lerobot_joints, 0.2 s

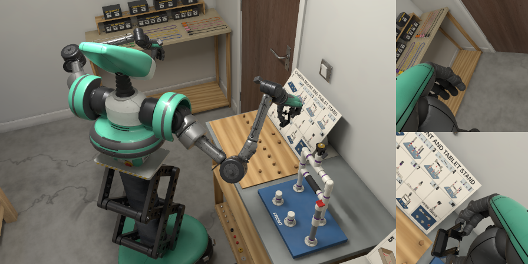R joints -24 55 81 117 60 -106 14, 262 -602 346, 3 -2 -100, 81 -58 3, 38, tips 15 18 124, 24 75 125, 6 68 124, -10 40 61, -21 40 55. L joints 108 52 -90 109 70 -77 59, 534 157 308, 0 0 -100, -100 1 0, 60, tips 15 -9 124, 21 -84 125, 4 -84 125, -13 -85 122, -28 -87 109. Torso joints 286. Base. Camera -900 -800 1298, 66 35 -66, 41 -91 -7
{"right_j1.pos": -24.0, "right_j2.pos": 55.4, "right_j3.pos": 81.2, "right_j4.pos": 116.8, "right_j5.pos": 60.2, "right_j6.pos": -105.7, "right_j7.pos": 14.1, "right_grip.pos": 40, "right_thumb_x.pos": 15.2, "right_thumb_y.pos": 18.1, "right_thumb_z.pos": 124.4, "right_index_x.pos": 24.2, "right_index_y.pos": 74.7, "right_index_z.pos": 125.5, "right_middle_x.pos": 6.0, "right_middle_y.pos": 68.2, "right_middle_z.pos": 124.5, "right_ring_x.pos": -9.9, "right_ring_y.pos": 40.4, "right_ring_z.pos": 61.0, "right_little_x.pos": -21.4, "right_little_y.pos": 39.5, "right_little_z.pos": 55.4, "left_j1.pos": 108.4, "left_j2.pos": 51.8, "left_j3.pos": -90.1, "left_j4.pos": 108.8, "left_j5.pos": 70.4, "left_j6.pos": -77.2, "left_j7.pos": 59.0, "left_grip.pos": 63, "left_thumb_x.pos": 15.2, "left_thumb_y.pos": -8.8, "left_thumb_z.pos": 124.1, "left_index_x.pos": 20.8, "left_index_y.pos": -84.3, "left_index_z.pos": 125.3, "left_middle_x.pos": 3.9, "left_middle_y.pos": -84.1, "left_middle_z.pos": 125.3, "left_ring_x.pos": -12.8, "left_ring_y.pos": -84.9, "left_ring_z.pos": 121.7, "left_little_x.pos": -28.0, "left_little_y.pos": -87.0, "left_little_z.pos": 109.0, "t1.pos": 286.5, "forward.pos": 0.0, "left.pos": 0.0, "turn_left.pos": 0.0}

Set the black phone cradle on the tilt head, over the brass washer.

{"right_j1.pos": -31.0, "right_j2.pos": 58.7, "right_j3.pos": 91.8, "right_j4.pos": 111.0, "right_j5.pos": 59.7, "right_j6.pos": -107.8, "right_j7.pos": 14.0, "right_grip.pos": 24, "right_thumb_x.pos": 16.1, "right_thumb_y.pos": 25.0, "right_thumb_z.pos": 123.4, "right_index_x.pos": 23.2, "right_index_y.pos": 67.4, "right_index_z.pos": 124.4, "right_middle_x.pos": 6.0, "right_middle_y.pos": 68.0, "right_middle_z.pos": 124.5, "right_ring_x.pos": -9.9, "right_ring_y.pos": 40.9, "right_ring_z.pos": 58.6, "right_little_x.pos": -20.9, "right_little_y.pos": 40.6, "right_little_z.pos": 53.4, "left_j1.pos": 108.5, "left_j2.pos": 51.8, "left_j3.pos": -90.0, "left_j4.pos": 108.8, "left_j5.pos": 70.4, "left_j6.pos": -77.3, "left_j7.pos": 58.9, "left_grip.pos": 63, "left_thumb_x.pos": 15.3, "left_thumb_y.pos": -8.8, "left_thumb_z.pos": 124.1, "left_index_x.pos": 20.5, "left_index_y.pos": -84.4, "left_index_z.pos": 125.3, "left_middle_x.pos": 3.7, "left_middle_y.pos": -84.6, "left_middle_z.pos": 125.3, "left_ring_x.pos": -12.8, "left_ring_y.pos": -85.1, "left_ring_z.pos": 121.7, "left_little_x.pos": -28.0, "left_little_y.pos": -86.5, "left_little_z.pos": 109.1, "t1.pos": 285.3, "forward.pos": 0.1, "left.pos": 0.1, "turn_left.pos": 0.0}
